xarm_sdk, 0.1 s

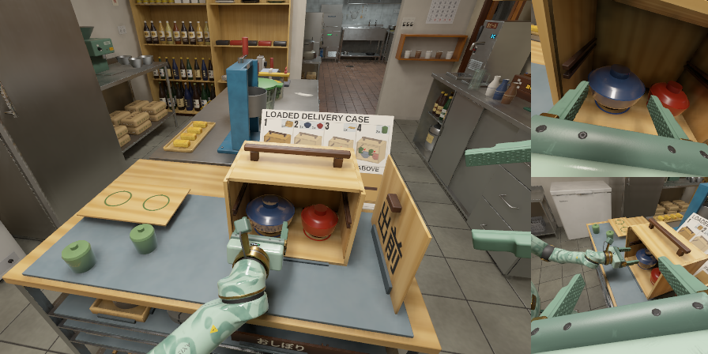R 420 -185 1202, 35 85 -40, 93 -27 25, 110. L 610 84 937, 98 -2 -18, -2 -100 0, 88. Base. Head 9 33. Camera 163 13 1370, 83 12 -55, 15 -99 0
right.set_servo_cartesian([419.5, -184.9, 1202.5, 147.7, -62.0, 103.0])
right.set_gripper_position(850)
left.set_servo_cartesian([610.1, 83.9, 936.9, -178.9, -79.7, -2.1])
left.set_gripper_position(678)
base.move(0.0, 0.0, 0.0)
head.move(8.6, 33.2)

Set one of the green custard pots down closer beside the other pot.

right.set_servo_cartesian([419.4, -184.6, 1202.6, 147.6, -62.0, 103.0])
left.set_servo_cartesian([565.3, 109.7, 936.1, -178.7, -79.8, -1.9])
head.move(8.5, 33.3)
